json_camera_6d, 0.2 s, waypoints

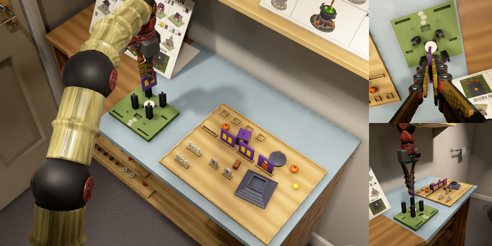R -117 -156 1541, 1 60 80, -58 -64 49, 4. Base. Camera 1305, 0 -61 -80
{"arm": {"position": [-0.117, -0.156, 1.541], "rotation": [-0.811, 0.470, -0.347, -0.585, -0.644, 0.494], "gripper": 0.004}, "base": [0.000, 0.000, 0.000]}

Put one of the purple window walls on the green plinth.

{"arm": {"position": [-0.143, -0.165, 1.551], "rotation": [-0.697, 0.573, -0.430, -0.717, -0.557, 0.420], "gripper": 0.000}, "base": [0.000, 0.000, 0.000]}
